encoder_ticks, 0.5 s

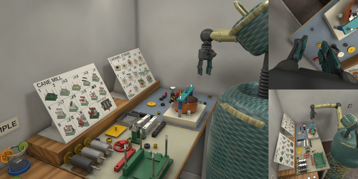R joints 155 58 33 103 -60 -87 54, 661 -451 224, -1 2 -100, 44 90 2, 43. Torso joints 511. Base. Camera -284 712 632, 79 -51 -34, -55 -83 -3
3807,2708,2429,3214,1366,1053,2663,43,511,0,0,2048

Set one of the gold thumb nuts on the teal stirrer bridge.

3771,2755,2422,3142,1309,1037,2365,43,511,0,0,2048
